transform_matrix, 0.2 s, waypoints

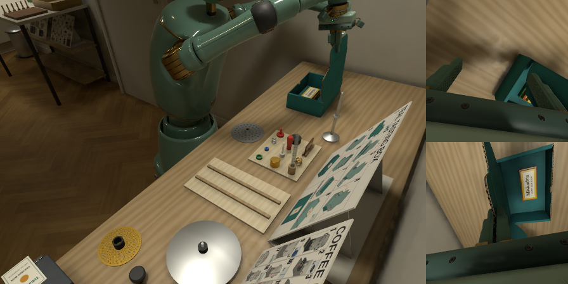R 649 38 256, 17 -5 -98, -95 27 -18, 2. L 677 266 127, 21 -12 -97, 3 -99 13, 110. Base. Camera 625 -1055 666, -32 70 -63, 93 37 -6
right matrix: -0.271 -0.948 0.168 0.649 -0.963 0.265 -0.054 0.038 0.006 -0.176 -0.984 0.256; gripper: 0.002
left matrix: 0.978 0.025 0.208 0.677 0.051 -0.992 -0.118 0.266 0.203 0.126 -0.971 0.127; gripper: 0.110
base: 0.000 0.000 0.000

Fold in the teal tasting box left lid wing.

right matrix: -0.291 -0.941 0.175 0.651 -0.957 0.285 -0.060 0.037 0.006 -0.184 -0.983 0.254; gripper: 0.000
left matrix: 0.913 -0.081 0.400 0.667 -0.033 -0.992 -0.125 0.219 0.407 0.101 -0.908 0.129
